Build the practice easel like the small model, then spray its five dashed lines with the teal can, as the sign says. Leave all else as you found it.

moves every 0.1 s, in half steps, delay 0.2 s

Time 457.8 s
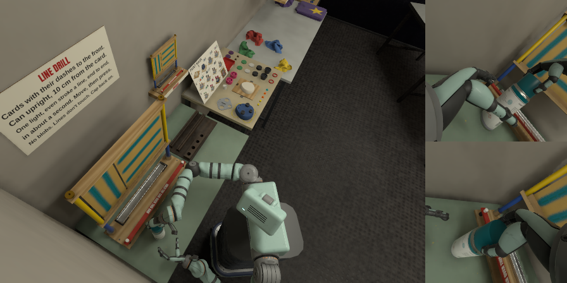C557 R459824324501600503401501489049t513509605i517571605m503571605e503798395 L476840304453496588588498547081t513511603i518411604m504410605e573858233

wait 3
R503496500
hold
R501498502
hold
R503498500t500521497i500487499m501492499
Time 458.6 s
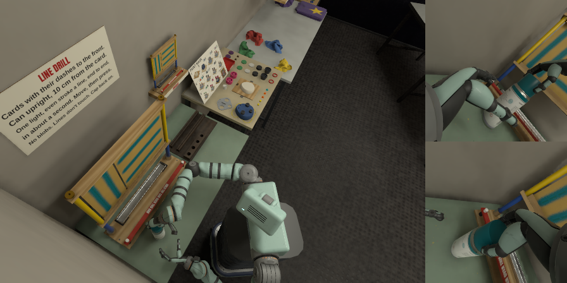C557 R459824324501600503401501489049t514509605i517571605m503571605e502797395 L477840304453495588589498546081t513511603i518411604m504410605e574858232

Rt500504500i500498500m500499500
Rt500499500i500501500m500501500
Rt500499500i500502500m500502500
Rt500499500i500502500m500502500
Rt500498500i500502500m500503500
Rt500491499i500507500m500507500
Rt500488499i500511500m501512500
Rt500486499i500511500m501514500
Rt500491500
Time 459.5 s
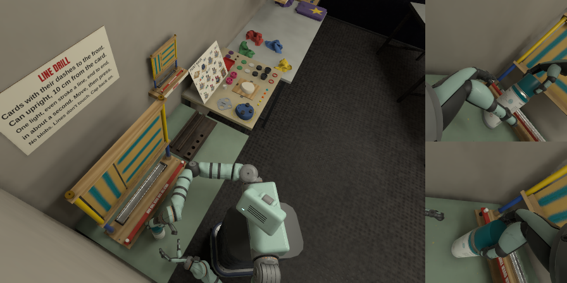C557 R459824323501600503401502489062t513502604i517578605m503578605e503797395 L477840304453495588589498546081t513511603i518411604m504410605e575858232

Ri500504500m500504500
Ri500501500m500499500
R501492502m500499500
R501480502m500499500
R503462500
